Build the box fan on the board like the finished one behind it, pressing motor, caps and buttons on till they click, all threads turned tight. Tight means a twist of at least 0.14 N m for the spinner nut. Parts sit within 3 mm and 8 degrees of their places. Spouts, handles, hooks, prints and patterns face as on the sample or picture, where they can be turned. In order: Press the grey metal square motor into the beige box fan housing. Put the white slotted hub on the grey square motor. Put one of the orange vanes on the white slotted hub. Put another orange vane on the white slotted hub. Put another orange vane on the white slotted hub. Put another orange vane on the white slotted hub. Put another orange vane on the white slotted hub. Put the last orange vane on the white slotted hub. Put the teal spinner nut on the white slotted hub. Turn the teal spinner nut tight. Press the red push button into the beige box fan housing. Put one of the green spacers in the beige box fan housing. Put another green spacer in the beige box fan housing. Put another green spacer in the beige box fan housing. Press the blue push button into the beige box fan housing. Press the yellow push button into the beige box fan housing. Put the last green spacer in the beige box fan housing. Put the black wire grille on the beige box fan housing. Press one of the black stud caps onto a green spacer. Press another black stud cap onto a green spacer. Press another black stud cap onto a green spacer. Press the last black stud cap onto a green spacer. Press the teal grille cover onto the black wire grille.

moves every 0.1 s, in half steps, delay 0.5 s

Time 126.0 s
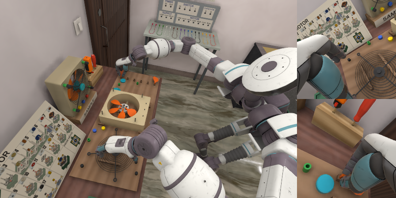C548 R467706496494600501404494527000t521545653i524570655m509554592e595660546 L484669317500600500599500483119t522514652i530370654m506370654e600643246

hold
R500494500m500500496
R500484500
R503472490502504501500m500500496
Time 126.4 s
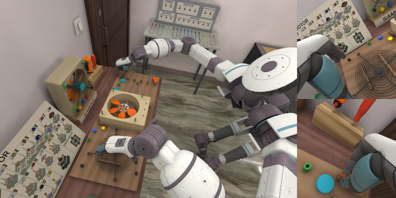C548 R467707497494600501404494527000t522546653i524570655m509554586e595660546 L484669317500600500599500483119t522514652i530370654m506370654e600643246

R507462472502510501500
R511456447500516500500m500501498e470490483
R516456423501524498500e453488470
R520458407503532499500e438490458
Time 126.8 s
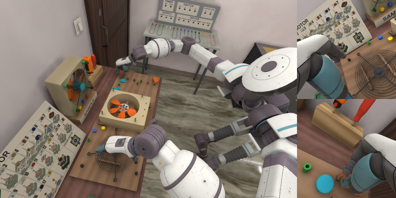C548 R467706497494600501404494527000t522546653i524569655m509555582e595660546 L484670318500600500599500483119t522514652i530370654m506370654e600643246

R521460399503534499500e425490445
R521464399504536497500e421492438
R519466400504536497500e416490427
R519470400504536497500e417492421
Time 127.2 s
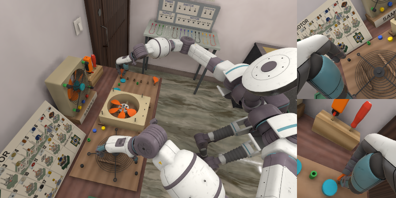C548 R468698489494600501407494536000t521546653i524569655m509555579e592659545 L484669318500600500599500483119t522514652i530370654m506370654e600643246

R521472399504538497500e418484414
R520476407504536497500e427474417
R517480417502530496500e443452427
R514482427502526496500e458418437
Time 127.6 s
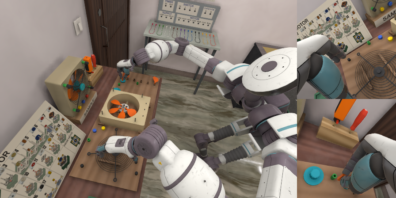C548 R473689468495600504419494558000t521546653i524569655m509555579e578657534 L484670317500600500599500483119t522514652i530370654m506370654e600643246

R516484423502528496500e463392430
R518482415502530496500e465380413 Le500500500
R519484404501532498500e468384399
R520492401503532499500e469400386
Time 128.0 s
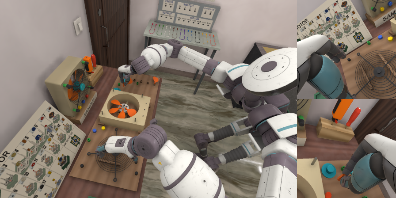C548 R477684448497600506436493577000t521546653i524569655m509555579e562654518 L484670317500600500599500483119t522514652i530370654m506370654e600643246

R520506405501530498500e472430390
R517526421501526498500e475460403
R509538446499520497500e486472430
R504540475e495476457
